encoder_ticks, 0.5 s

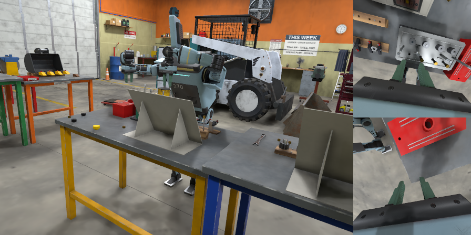R joints 105 73 -49 126 103 -114 -28, 376 -358 1007, 0 -1 -100, 99 -14 0, 40. L joints 141 28 -89 95 109 -98 69, 496 107 1049, 0 0 -100, 0 -100 0, 34. Torso joints 363. Base. Camera 1785 1018 1269, -81 -52 -27, -55 83 6
3245,2884,1493,3485,3217,749,1729,40,3647,2362,1034,3130,3286,928,2835,34,363,0,0,2048

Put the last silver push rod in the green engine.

3246,2883,1493,3484,3217,748,1729,40,3634,2519,1022,3109,3244,891,2657,34,363,0,0,2048
